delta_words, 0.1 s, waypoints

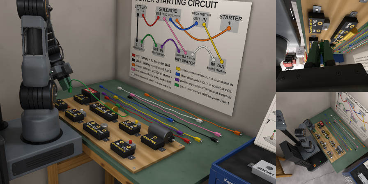R -309 449 1243, 42 88 -23, 48 0 88, 12. Base. Camera 1448, 2 35 94, 100 -4 0

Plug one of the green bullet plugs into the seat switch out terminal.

R right 2 down 5 near 1 close 12
